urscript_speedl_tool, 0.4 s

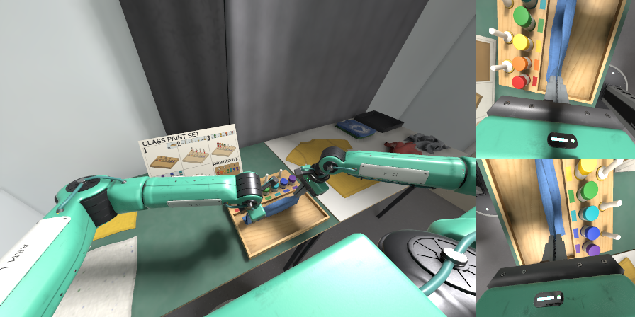R 244 540 392, -27 96 8, -38 -18 91, 2. L 56 539 312, 14 96 24, 39 17 -91, 2. Base. Camera 643, 0 66 75, 100 0 0

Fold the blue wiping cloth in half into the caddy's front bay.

speedl(in_tool([-0.007, -0.055, 0.035, -0.22, 0.00, -0.05]), a=5) # right
rq_move(248) # right
speedl(in_tool([-0.008, 0.055, 0.036, 0.21, 0.01, 0.05]), a=5) # left
rq_move(252) # left
set_base([0.000, 0.000, 0.000])
